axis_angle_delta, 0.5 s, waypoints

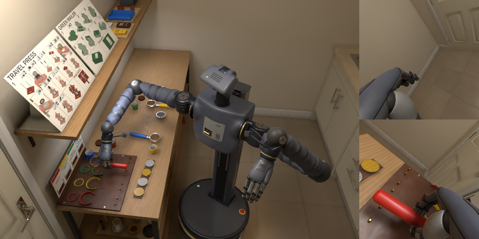R 479 -468 99, -1 0 -100, 87 49 -1, 21, tips 15 27 124, 23 64 125, 6 64 125, -10 42 56, -22 42 51. L 420 350 485, 0 0 -100, -100 0 0, 96, tips 15 12 123, 21 -106 124, 4 -106 125, -13 -107 122, -28 -104 102. Base. Camera 1136 538 1440, -60 -45 -66, -59 81 -1

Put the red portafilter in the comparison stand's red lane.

right position: 14.8 8.3 -1.5; rotation: -0.30 -0.58 0.76 0.7; gripper: 0.7; thumb: 0.2 2.0 -0.6; index: -0.1 -1.0 -0.3; middle: -0.1 -0.9 -0.3; ring: -0.1 0.0 0.1; little: 0.1 -0.1 0.1
left position: 0.0 0.0 0.0
base: 0.0 0.0 0.0
